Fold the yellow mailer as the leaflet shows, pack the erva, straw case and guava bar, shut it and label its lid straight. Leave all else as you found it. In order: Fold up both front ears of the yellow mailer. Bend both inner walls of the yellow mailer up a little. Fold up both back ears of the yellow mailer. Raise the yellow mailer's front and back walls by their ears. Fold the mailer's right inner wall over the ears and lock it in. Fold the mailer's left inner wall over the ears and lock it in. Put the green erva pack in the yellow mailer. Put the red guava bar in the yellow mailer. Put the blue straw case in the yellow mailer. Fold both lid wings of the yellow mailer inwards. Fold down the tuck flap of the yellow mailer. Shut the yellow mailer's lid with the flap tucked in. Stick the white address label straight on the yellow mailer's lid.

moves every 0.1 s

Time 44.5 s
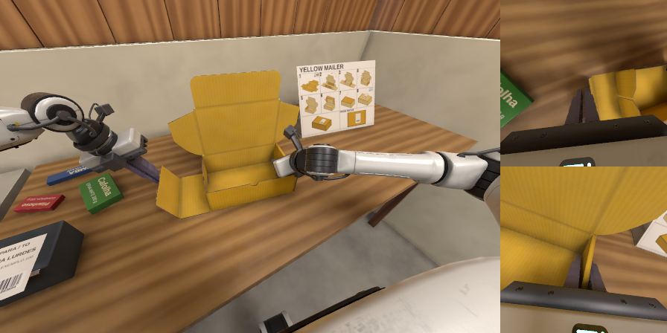C543 R525604368479564574590484540014e612554302 L431597336523593528592469525006e386531249 E481543

L520513506
L509521503
R501508504 L506512502499500502500
L508496503499500504504
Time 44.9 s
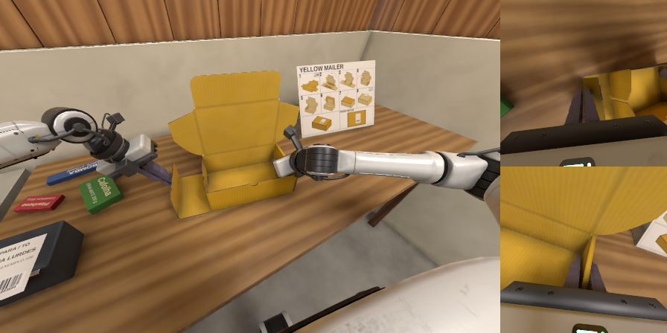C543 R525604368479564574590484540014e612554302 L439601338530591530589462525005e387535250 E481543

L511484504498500506500e513481513
R501507504 L512478504498500508515
L516475505498500508500
L520475506498500508533
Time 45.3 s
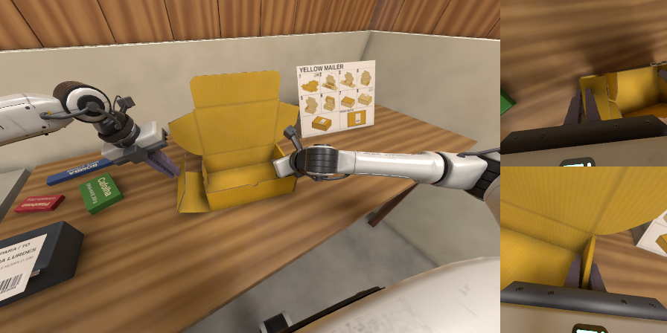C543 R525604368479564573590484540014e612554302 L443594339522594528592471525009e393527256 E481543

L527479507498500506500
R502506504 L531486508499500504516
L530495508501500503500
L525501507503500502500
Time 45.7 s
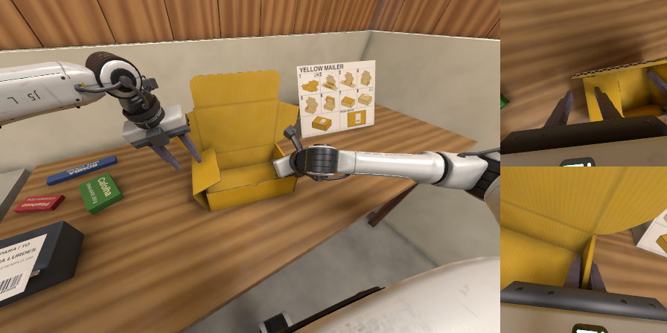C543 R525604368478564573590484540014e612554302 L456586343514595527594479526054e403521264 E481543

L515503504
L505503502501500500500
hold
hold
